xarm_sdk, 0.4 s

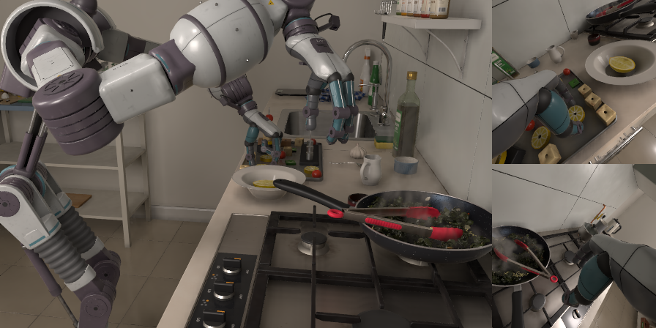R 626 -655 270, -3 -2 -100, 25 -97 1, 76, tips 21 10 153, 30 106 155, 5 106 155. L 615 -108 18, -10 -15 -98, -87 49 1, 25, tips 21 -24 153, 23 -85 154, 9 -54 80. Base. Camera 355 -1470 480, 14 94 -32, 99 -15 0
right.set_servo_cartesian([626.1, -655.2, 270.0, 179.5, 1.7, 14.2])
right.set_gripper_position(545)
right.move_thumb(21.5, 9.6, 153.3)
right.move_index(29.6, 106.1, 154.7)
right.move_middle(5.3, 106.5, 154.5)
left.set_servo_cartesian([615.0, -107.6, 17.9, 179.4, -10.3, -119.1])
left.set_gripper_position(181)
left.move_thumb(21.1, -24.2, 153.2)
left.move_index(22.6, -85.4, 154.4)
left.move_middle(8.9, -54.4, 80.3)
base.move(0.0, 0.0, 0.0)

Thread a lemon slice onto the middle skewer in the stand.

right.set_servo_cartesian([627.0, -655.7, 269.3, 179.6, 1.8, 14.2])
right.set_gripper_position(546)
right.move_thumb(21.5, 9.7, 153.3)
right.move_index(29.9, 106.7, 154.7)
right.move_middle(5.4, 105.7, 154.7)
left.set_servo_cartesian([616.4, -107.4, 61.4, 179.8, -10.3, -119.2])
left.set_gripper_position(76)
left.move_thumb(22.2, -34.9, 151.7)
left.move_index(23.6, -78.2, 152.7)
left.move_middle(8.8, -54.8, 79.6)
base.move(0.2, 0.0, 0.0)
